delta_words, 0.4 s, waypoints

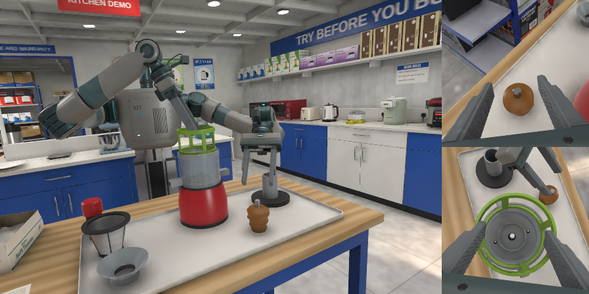R -90 85 786, 44 90 2, 4 0 -100, 89. L 91 242 704, -22 66 -72, -96 0 28, 68. Camera 390, -1 19 98, 100 7 0

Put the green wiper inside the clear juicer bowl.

R right 1 down 47 open 5 L right 0
